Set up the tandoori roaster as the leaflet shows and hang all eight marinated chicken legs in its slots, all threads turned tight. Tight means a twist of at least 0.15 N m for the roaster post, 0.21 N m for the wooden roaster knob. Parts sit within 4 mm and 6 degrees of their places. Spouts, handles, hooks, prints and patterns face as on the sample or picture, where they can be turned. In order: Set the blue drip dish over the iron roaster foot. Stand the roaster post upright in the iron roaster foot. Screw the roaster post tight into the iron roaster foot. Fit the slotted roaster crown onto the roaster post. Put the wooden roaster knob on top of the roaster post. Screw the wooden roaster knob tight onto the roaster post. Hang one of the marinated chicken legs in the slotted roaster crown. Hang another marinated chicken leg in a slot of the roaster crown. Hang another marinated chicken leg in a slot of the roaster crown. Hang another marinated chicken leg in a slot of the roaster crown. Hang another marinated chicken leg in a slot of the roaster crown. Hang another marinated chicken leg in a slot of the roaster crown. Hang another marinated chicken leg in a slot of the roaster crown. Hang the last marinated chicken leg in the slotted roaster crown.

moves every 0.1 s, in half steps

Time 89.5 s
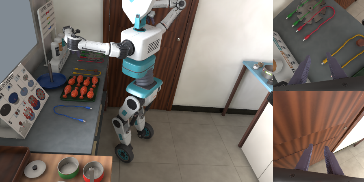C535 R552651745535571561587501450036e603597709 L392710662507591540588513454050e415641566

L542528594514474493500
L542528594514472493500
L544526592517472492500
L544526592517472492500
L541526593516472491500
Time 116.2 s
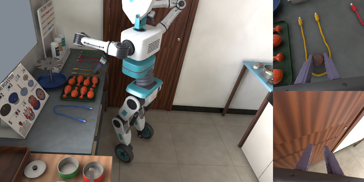C535 R552651745535571561587501450036e603597709 L432739647447585505510500600032e417649599

L500490500
L498480499
L494468498
L483456496
L471446493
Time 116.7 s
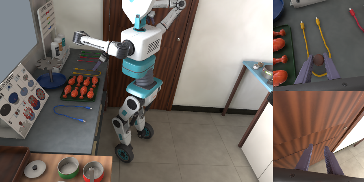C535 R552651745535571561587501450036e603597709 L431732646447585505510500600032e416644595

L457442485500498500500
L440440481500496500500e497454430
L428440478
L422440476500498500500
L418440475499496502500
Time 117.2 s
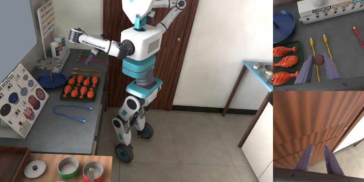C535 R552651745535571561587501450036e603597709 L416717641448585504508500600032e416634575

L416438474
L417440473500496500500
L417440473e517482444
L420444468501498503500
L424448458501496503500
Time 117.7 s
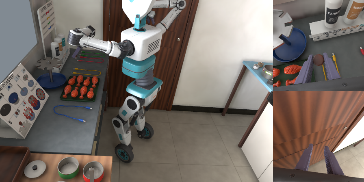C535 R551651745535571561587501450036e603597709 L391699633447585503505500600032e420629557

L427454448499496502500
L431460438
L435466429499496502500
L438468424
L439470420500496500500e526508448
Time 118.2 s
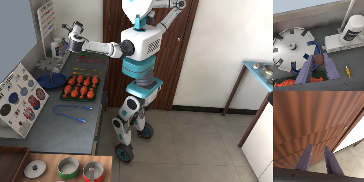C535 R552651745535571561587501450036e603597709 L372688615447585501502500600032e425633542

L439472420500496500500
L444474426
L450482435499498502500
L458492447499496502500
L470498463
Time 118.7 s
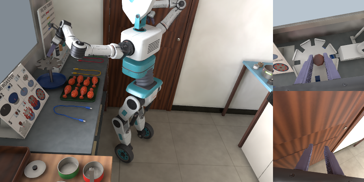C535 R551651745535571561587501450036e603597709 L358683596447585500499500600032e430636532

L481502478
L492506490
L498506496
hold
hold
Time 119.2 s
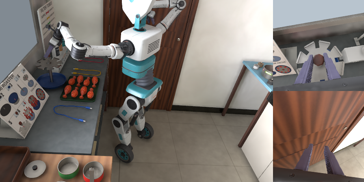C535 R551651745535571561587501450036e603597709 L355684593447585499498500600032e431637531

hold
L500502500501500498500
L500504500501500496500
L503508499501500496500
L503510499501500496500
L500512500
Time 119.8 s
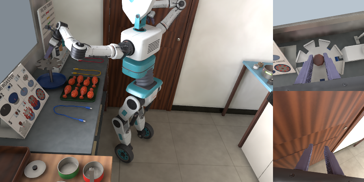C535 R552651745535571561587501450036e603597709 L355685593450586499498500600032e431638531

L500512500
L500512500
L500510500
L502512501
L501512503
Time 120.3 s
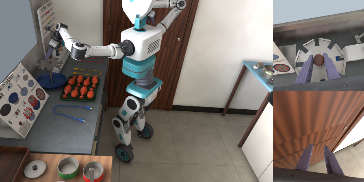C535 R552651745535571561587501450036e603597709 L355687592450586499498500600032e430638531

hold
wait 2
L502500501
hold
L501502503
L501502503500500500520
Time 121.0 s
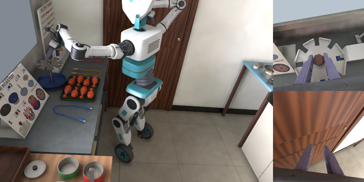C535 R551651745535571561587501450036e603597709 L355689592450587499498500600032e430639531

hold
hold
hold
hold
hold
L501502498501500496496
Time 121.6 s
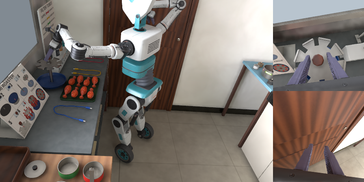C535 R552651745535571561587501450036e603597709 L355689593450587499498500600052e430639531

L501502498500500493500
L500500500500500490500
L500500500501500484500
L503500499500500478500
L506500499499500473500
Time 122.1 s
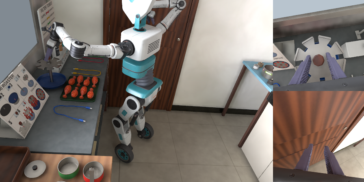C535 R552651745535571561587501450036e603597709 L356689592460591500498499600048e428637535

L504500501500500471500
L504500501500500471500e482480541
L504498501500500471500
L503496499500498471500
L504498498500498476500
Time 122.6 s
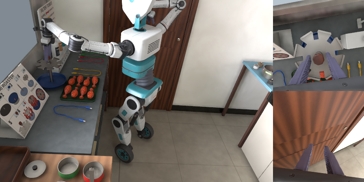C535 R552651745535571561587501450036e603598709 L357689592489599500498500600048e423632547

L503498499500500483500
L503498499501500488500
L503500499500500493500
hold
hold
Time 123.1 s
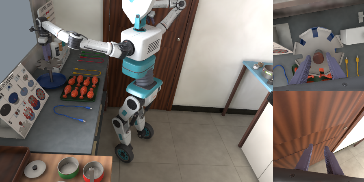C535 R551651745535571561587501450036e603598709 L358689592500600500498500600048e421632552

hold
L500502500
L500506500
L500508500
L500506500500494500494
L500504500500460500500
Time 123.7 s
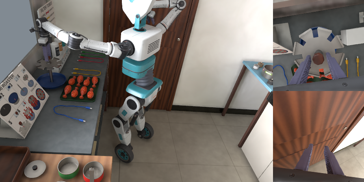C535 R551651745535571561587501450036e603598709 L358690592500600500496500600048e421632552

L500502500500424500500
L500500500500408500500
L500500500500404500500
L500500500500404500500e502490501
L500498500500406500500
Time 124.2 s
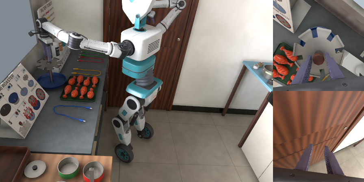C535 R551651745535571561587501450036e603597709 L358690592500600500423500564042e421632552

L500498500500406500500
L500500500500404500500
L500500500500404500500
L500500500500406500500
L500500500500406500500
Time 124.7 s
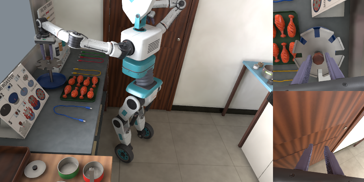C535 R551651745535571561587501450036e603597709 L358690592500600500401500488042e421631552

L500500500500410500500
L500500500500444500500
hold
hold
L500500500501500498460
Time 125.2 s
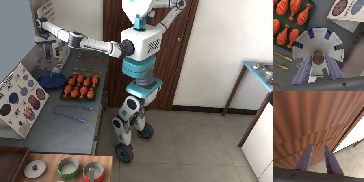C535 R552651745535571561587501450036e603597709 L358690592500600500420500441042e421631552

L500500500500500500460
L500500500500500500460
Le502496501
L500500500500500500467
hold
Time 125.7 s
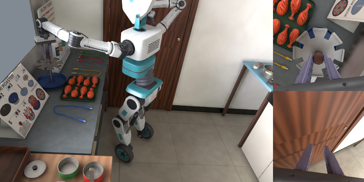C535 R552651745535571561587501450036e603597709 L358690593500600500420500440032e421630553

L500500500500508500500
L500500500500546500500
L501500498500586500500
L501500498500602500500
L500500500500606500500
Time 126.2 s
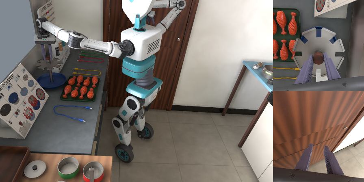C535 R551651745535571561587501450036e603597709 L358690593500600500400500490032e421631552

L500500500500606500500e500500500
L498500499500606500500
L498500499500606500500
L498500499500606500500
L498500499500606500500
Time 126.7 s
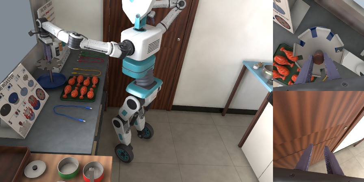C535 R552651745535571561587501450036e603597709 L358690592500600500439500579032e421632552

L498500499500606500500
L498500499500608500500e499500502
L498500499500608500500
L497500501500606500500
L497500501500606500500
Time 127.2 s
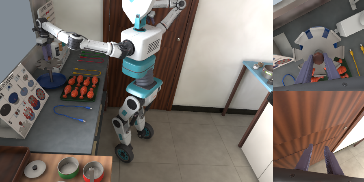C535 R552651745535571561587501450036e603597709 L358690592500600500526500597032e420633552

L499500502500606500500
L499500502500606500500e502496501
L499500502500606500500
L499500502500608500500
L499500502500608500500
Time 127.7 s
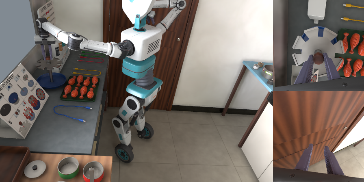C535 R551651745535571561587501450036e603597709 L358690592500600500598500519032e420634552

L499500502500606500500
L499500502500606500500
L501500503500606500500
L502500501500606500500
L502500501500608500500e501498498
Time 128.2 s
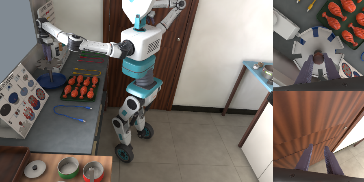C535 R551651745535571561587501450036e603597709 L358690592500600500568500427032e420635552

L502500501500608500500
L502500501500606500500
L502500501500606500500
L502500501500600500500
L502500501500562500500
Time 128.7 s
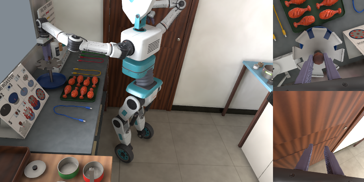C535 R551651745535571561587501450036e603597709 L358690592500600500484500401032e420636552

hold
hold
L500500500500500500500
hold
hold
L501500498500500500510
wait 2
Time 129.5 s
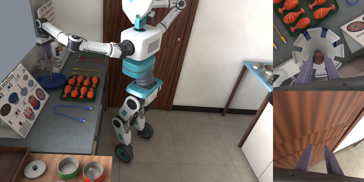C535 R551651745535571561587501450036e603597709 L358690592500600500466500406032e420636552

hold
L500500500
hold
L499500502500492500500
L500500500500454500500
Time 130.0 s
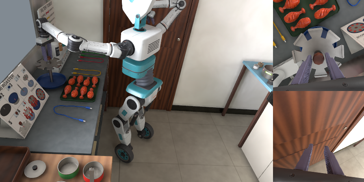C535 R552651745535571561587501450036e603597709 L358690592500600500468500405042e420636552

L500500500500414500500e502492501
L500500500500398500500
L500500500500394500500
L500502500501394498500
L500500500500394500500
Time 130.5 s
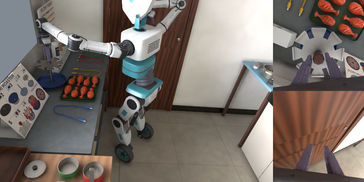C535 R551651745535571561587501450036e603597709 L358690592500600500565500424042e420635552

L502500501500394500500
L502500501500394500500e503490499
L500500500500394500500
L498498499502394501500
L500500500500394500500
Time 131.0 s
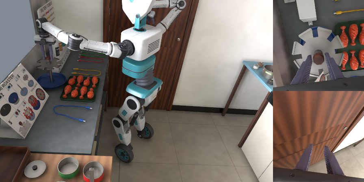C535 R552651745535571561587501450036e603597709 L358690592500600500599500514042e420634552

L500500500500394500500
L500500500500394500500
L500500500500394500500
L500500500500394500500
L500500500500394500500
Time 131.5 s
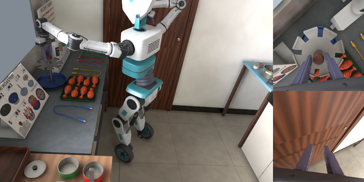C535 R552651745535571561587501450036e603597709 L358690592500600500540500591042e420634552

L500500500500394500500e502490501
L500500500500394500500
L500500500500394500500
L500500500500394500500
L500500500500394500500
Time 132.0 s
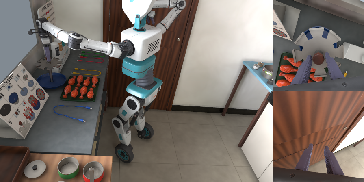C535 R551651745535571561587501450036e603597709 L358690592500600500444500583042e421632552

L500500500500394500500
L500500500498394499500
L500500500498394499500e502490504
L500500500500394500500
L500500500500394500500
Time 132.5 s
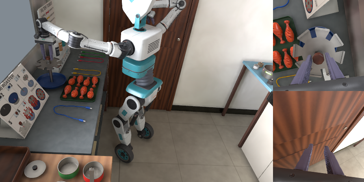C535 R552651745535571561587501450036e603597709 L358690592500600500400500496042e421631552

L500502500500394500500
L500500500500402500500
L500498500500438500500
hold
L500500500
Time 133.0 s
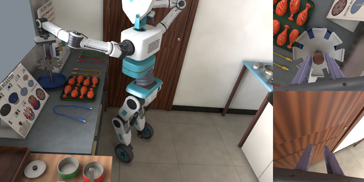C535 R551651745535571561587501450036e603597709 L358690592500600500418500442042e421631552

L500500500500500500460
L500500500500500500460
L500500500500500500460
hold
L500502500500500500467
hold
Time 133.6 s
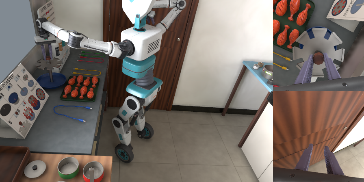C535 R552651745535571561587501450036e603597709 L358690592500600500419500442032e421631552

L500502500500508500500
L500502500500546500500
L500502500500586500500
L500502500500602500500e500498500
L500502500500604500500
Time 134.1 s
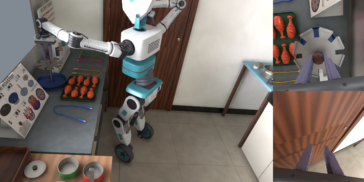C535 R552651745535571561587501450036e603597709 L358690592500600500400500502032e421631552

L500502500500606500500
L500502500500606500500
L500502500500606500500
L500502500500608500500
L498502499500608500500
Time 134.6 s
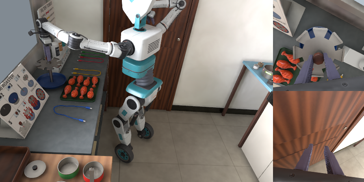C535 R552651745535571561587501450036e603597709 L358690592500600500449500586032e421632552

L498502499500606500500
L500502500500606500500e500500500
L500502500500606500500
L500502500500606500500
L499502502500606500500
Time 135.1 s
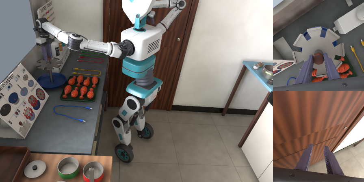C535 R552651745535571561587501450036e603597709 L358690592500600500537500593032e420633552

L499502502500606500500
L499502502500606500500
L499502502500606500500e502496501
L499502502500606500500
L499502502500606500500
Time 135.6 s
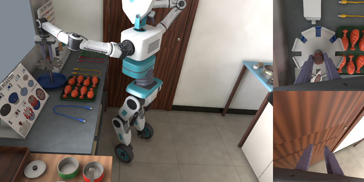C535 R552651745535571561587501450036e603597709 L358690592500600500600500508032e420634552

L500502500500608500500
L500502500500608500500
L499502502500606500500
L499502502500606500500
L502502501500606500500
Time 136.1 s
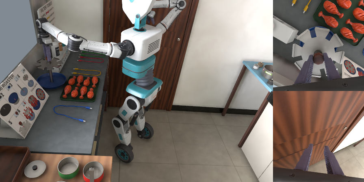C535 R552651745535571561587501450036e603597709 L358690592500600500567500426032e420635552

L502502501500606500500e502496497
L500502500500606500500
L500502500500606500500
L500502500500600500500
L500502500500562500500
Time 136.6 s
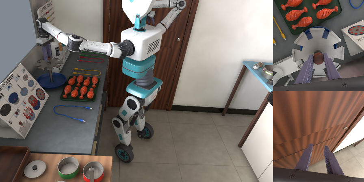C535 R552651745535571561587501450036e603597709 L358690592500600500469500405032e420636552

hold
hold
L500500500500500500500
hold
hold
L500500500500500500510
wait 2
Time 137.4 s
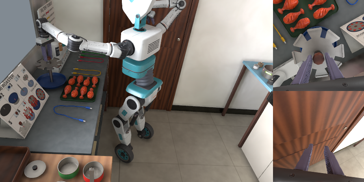C535 R552651745535571561587501450036e603597709 L358690592500600500465500406042e420636552

hold
L500500500500492500500
L500500500500454500500
L500500500500414500500
L500500500500398500500
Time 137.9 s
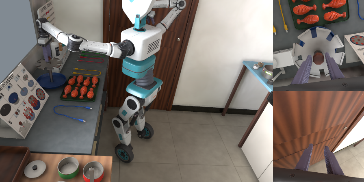C535 R552651745535571561587501450036e603597709 L358690592500600500509500400042e420636552

L500500500500394500500
L500500500500394500500e503492499
L500500500500394500500
L500500500500394500500
L500502500500394500500
